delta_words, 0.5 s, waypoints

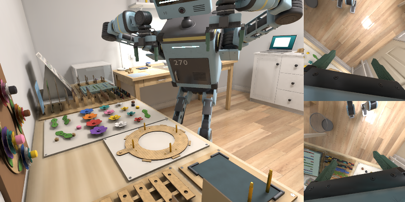R -37 110 1027, 0 100 0, 88 0 -47, 110. L 285 58 764, 0 100 0, 88 0 -47, 110. Base. Camera 298, -2 33 94, 100 7 0

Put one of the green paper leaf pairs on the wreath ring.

R near 1 tipaway 0 L right 1 near 1 B526531480
